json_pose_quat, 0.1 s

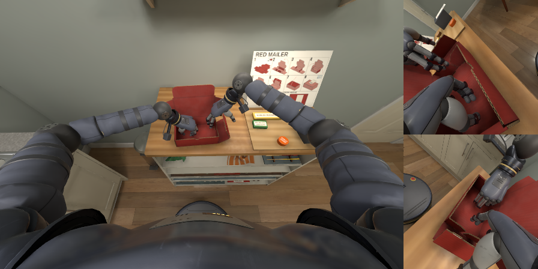R 528 -100 969, 2 -25 -97, -8 96 -26, 96, tips 15 -12 123, 24 106 124, 6 106 125, -10 40 66, -21 39 59. L 510 75 899, 17 12 -98, -9 99 11, 24, tips 15 -26 125, 23 -64 123, 6 -68 125, -10 -40 66, -22 -39 60. Base. Head 0 57. Camera 116 2 1497, 54 0 -84, 0 -100 0
{"right": {"position": [0.528, -0.100, 0.969], "rotation": [0.007, -0.041, 0.991, -0.129], "gripper": 0.096, "thumb": [0.015, -0.012, 0.123], "index": [0.024, 0.106, 0.124], "middle": [0.006, 0.106, 0.125], "ring": [-0.010, 0.040, 0.066], "little": [-0.021, 0.039, 0.059]}, "left": {"position": [0.510, 0.075, 0.899], "rotation": [0.087, -0.040, 0.994, 0.056], "gripper": 0.024, "thumb": [0.015, -0.026, 0.125], "index": [0.023, -0.064, 0.123], "middle": [0.006, -0.068, 0.125], "ring": [-0.010, -0.040, 0.066], "little": [-0.022, -0.039, 0.060]}, "base": [0.000, 0.000, 0.000], "head": [-0.002, 0.998]}

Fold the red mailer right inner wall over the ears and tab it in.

{"right": {"position": [0.529, -0.101, 0.983], "rotation": [0.005, -0.041, 0.991, -0.128], "gripper": 0.081, "thumb": [0.015, 0.003, 0.124], "index": [0.024, 0.093, 0.125], "middle": [0.006, 0.095, 0.125], "ring": [-0.010, 0.040, 0.065]}, "left": {"position": [0.508, 0.074, 0.884], "rotation": [0.083, -0.039, 0.994, 0.065], "gripper": 0.042, "index": [0.028, -0.099, 0.125], "middle": [0.006, -0.067, 0.126], "little": [-0.021, -0.039, 0.060]}}
